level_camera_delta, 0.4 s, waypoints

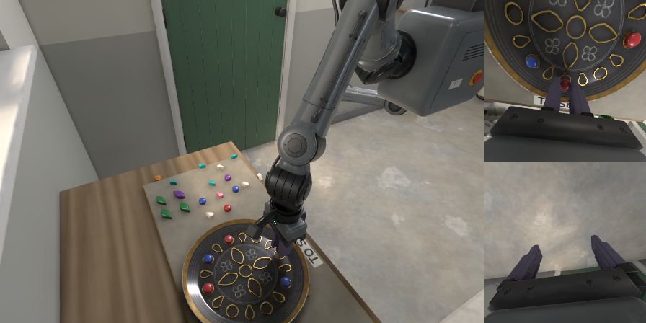R 420 833 1354, 0 100 0, -88 0 -47, 94. L 88 579 385, 0 100 0, -46 0 89, 20. Base. Camera 1410, 0 64 77, 100 1 0

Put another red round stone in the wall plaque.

R500500500 L501505500500500500490 B500500500
